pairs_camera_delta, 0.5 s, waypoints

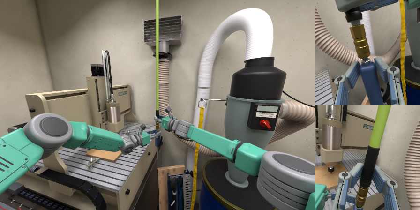R -2 77 712, -61 -18 78, 80 -14 59, 17. L -1 175 734, 76 -15 63, 64 18 -74, 30. Base. Camera 1479, 0 -97 -23

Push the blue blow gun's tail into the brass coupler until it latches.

R: position x=+0 y=+7 z=+2 rotation rx=+0.0 ry=+0.0 rz=+0.0 grip=-17 | L: position x=+0 y=-14 z=-4 grip=-30 | base forward=+0 left=+0 turn_left=+0.0
